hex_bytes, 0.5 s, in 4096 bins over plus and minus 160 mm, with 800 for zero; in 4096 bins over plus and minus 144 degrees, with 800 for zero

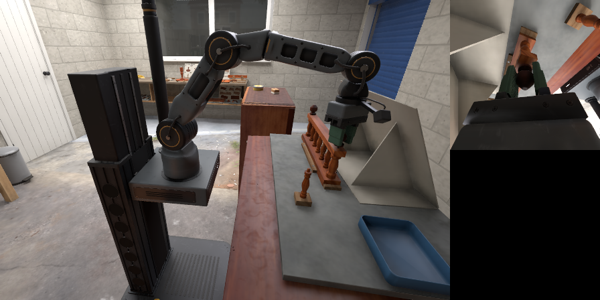R 325 229 534, 1 100 -1, -93 0 -38, 28. Base. Camera 398, 0 44 90, 100 0 0

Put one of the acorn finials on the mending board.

7F88117B77FE800803FFF800800800
